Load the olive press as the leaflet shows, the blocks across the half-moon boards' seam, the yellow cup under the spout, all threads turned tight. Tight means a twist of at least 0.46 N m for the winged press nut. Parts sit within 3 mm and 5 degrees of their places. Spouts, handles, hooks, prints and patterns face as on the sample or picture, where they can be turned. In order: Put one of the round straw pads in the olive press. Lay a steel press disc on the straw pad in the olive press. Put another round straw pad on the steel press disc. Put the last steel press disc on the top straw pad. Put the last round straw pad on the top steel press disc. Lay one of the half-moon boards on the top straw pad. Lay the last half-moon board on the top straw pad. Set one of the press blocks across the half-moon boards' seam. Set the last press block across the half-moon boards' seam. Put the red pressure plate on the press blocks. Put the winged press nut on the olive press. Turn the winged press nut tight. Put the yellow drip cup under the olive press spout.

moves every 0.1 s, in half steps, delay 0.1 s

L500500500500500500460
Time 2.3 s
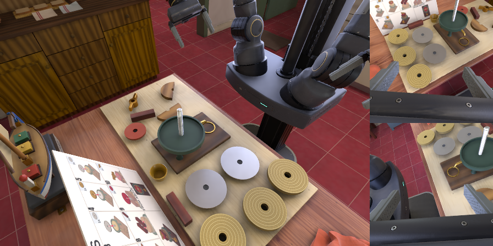C548 R506587426544566438411522460110e542523502 L591582345424563487491509599110e653530428

L495502489497500499460
L484506470491500496460
L466512441482500494500
L448520412474498493500
R502498499 L435526399469498491460
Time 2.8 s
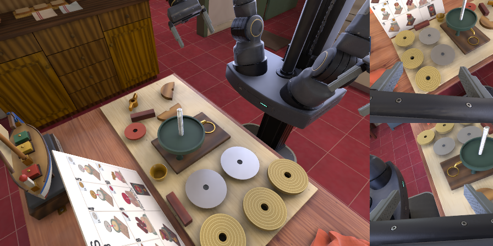C548 R506587426544566438411522460110e542523502 L586584336426564481491518598089e652527422

L427530397465500489462
L421534403465500489500
L415538409466500491500
R501500502 L414540419466498491500
L410546424466498491500
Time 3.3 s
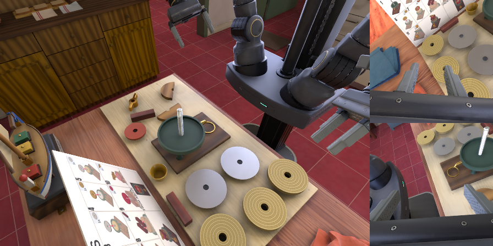C548 R506587426544566438411522460110e542523502 L565594310432563462495547588044e646522393

L417546439470498490500
L429544457475496490500
L435540467476496491500e455520420
L433548471476496491500
L429560473476492489500
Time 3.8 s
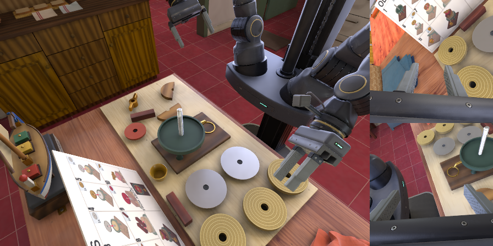C548 R506587426544566438411522460110e542523502 L545606297439558446499568574044e632524367

L428564486476492484500
L435572498478490480500
L447574509482488478500
L459576521483486477500
L472576531487486475500
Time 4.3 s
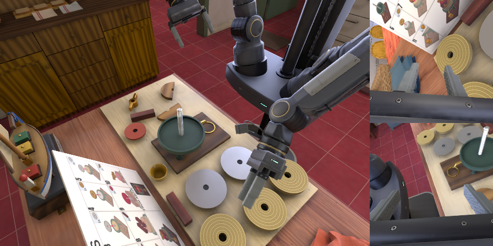C548 R506587426544566438411522460110e542523502 L527625295454555430505580560044e610535348

L483578541491486470500
L492564540495488473500
L500542533497490480500
L504522518500494488500
L504508507500498496500
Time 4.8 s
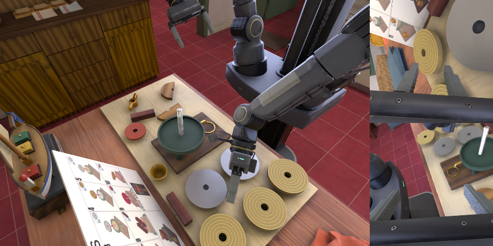C548 R506587426544566438411522460110e543523502 L524642304475559423517581556044e587545345

hold
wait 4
L503496501
hold
hold
L500504496
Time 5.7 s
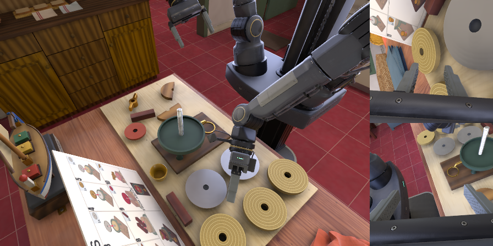C548 R506587426544566438411522460110e543523502 L524642304475559423518581556044e586546346

L497510488
L493520474
L491526463
L491528463
L492526468
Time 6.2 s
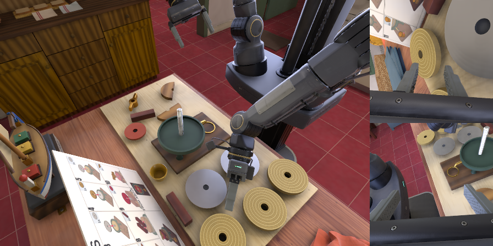C548 R506587426544566438411522460110e543523502 L523647299476559423518581556044e584549343

L493518474
L495508480
L497502488
L499502491
L500502493500500500460
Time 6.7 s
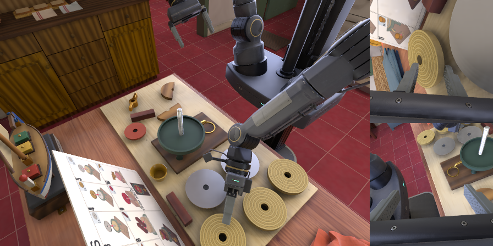C548 R506587426544566438411522460110e543523502 L521650293475559423518581556043e582553341

L500502493500500500460
L501502494498500501460
hold
L500498500498500501470
L501496502
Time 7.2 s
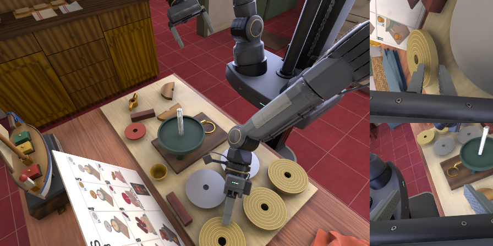C548 R505587426544566439411522460110e542523502 L520651292475559423518581556019e582554340

hold
hold
hold
hold
L502496503502500499500
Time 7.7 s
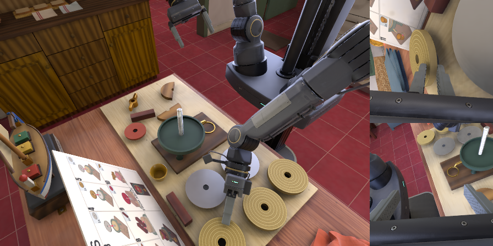C548 R506587426544566438411522460110e543523502 L520650291475557422517582555017e582554340

L503490505498500501500
L504476507492500503500
L505462511486500504500
L502446515481500507500
L501436521475502509500
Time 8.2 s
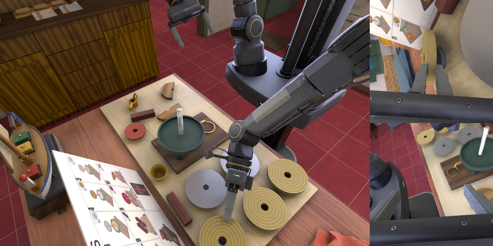C548 R506587426544566438411522460110e543523502 L521644293474550417515587547013e582552342

L497428537474506511500
L488424557476512510500
L479424579480518510500
L474430594485522510500
L471430605487526510500
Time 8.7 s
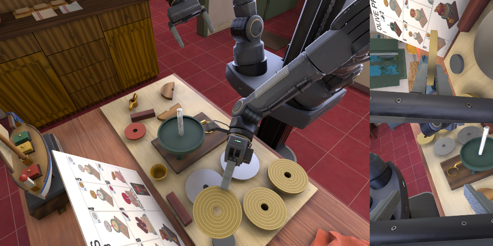C548 R506587426544566439411522460110e543523502 L517626307461530413511595528013e583545349

L471430605487526510500
L471430605488526507500
L471432605488526507500
L471438605489526509500
L471448605487524510500
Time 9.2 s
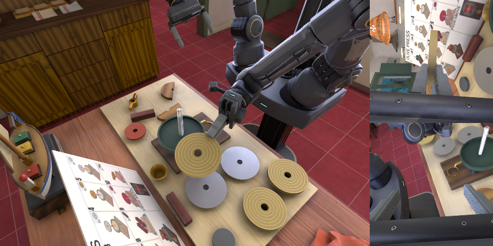C548 R506587426544566438411522460110e543523502 L509608335439518422509598515013e586535359

L473468604488524507500
L475490600490522506500
L478502594491520508500
L480506581493518507500
L486506561493514504500
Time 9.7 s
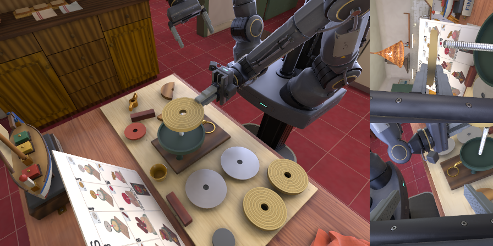C548 R506587426544566438411522460110e542523502 L502603362424506436504600505013e580535367

L493504535495508503500
L499502517
hold
hold
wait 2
L503500498499500503500
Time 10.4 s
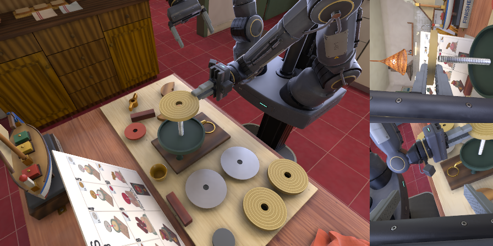C548 R506587426544566438411522460110e543523502 L500605369421504439503600502013e574537370

L503502498
L502506499
L502508499
L502514499
L502522499500500500500
